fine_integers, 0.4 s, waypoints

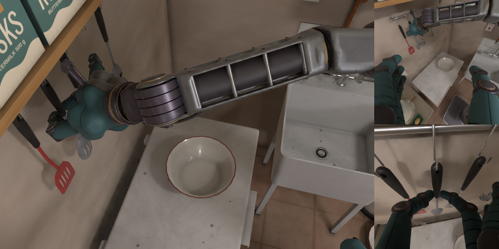R 1019 -168 665, 84 -15 -53, -17 -98 0, 14, tips 0 -21 232, 37 160 210, 0 21 234, -37 160 210. L 485 125 813, 55 -69 -48, -80 -60 -4, 202, tips 0 120 232, 37 -117 234, 0 -117 234, -37 -117 234. Camera 582 210 1262, 17 -56 -81, -96 -26 -2
101878,-16760,66453,26626,-2285,14777,1375,0,-2132,23174,3685,16025,20972,0,2073,23442,-3685,16026,20972,48544,12486,81259,21266,-10877,12930,20170,0,11957,23179,3685,-11691,23447,0,-11691,23447,-3685,-11691,23447

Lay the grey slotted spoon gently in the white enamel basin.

97495,-16226,68029,26645,-2287,14743,16,0,-185,22330,3685,14305,22206,0,-890,22071,-3685,14306,22206,48479,12483,81290,21273,-10884,12959,20170,0,11958,23179,3685,-11691,23447,0,-11692,23447,-3685,-11691,23447
